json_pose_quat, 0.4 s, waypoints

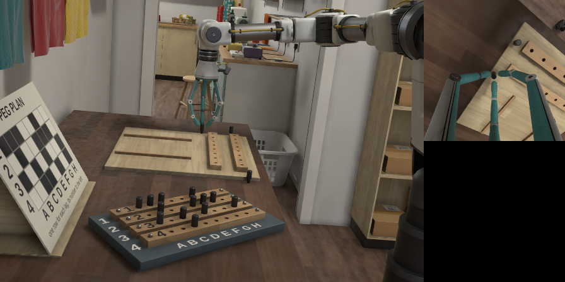R 522 -616 51, -1 1 -100, -12 99 1, 21, tips 0 -17 200, 15 9 200, -14 8 199. Base. Camera 471 1026 453, 1 -96 -27, -100 -3 9
{"arm": {"position": [0.522, -0.616, 0.051], "rotation": [0.004, 0.061, -0.998, -0.003], "gripper": 0.021, "thumb": [0.000, -0.017, 0.200], "index": [0.015, 0.009, 0.200], "middle": [-0.014, 0.008, 0.199]}, "base": [0.000, 0.000, 0.000]}

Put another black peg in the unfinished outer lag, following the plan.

{"arm": {"position": [0.522, -0.617, 0.042], "rotation": [0.002, 0.061, -0.998, 0.000]}}
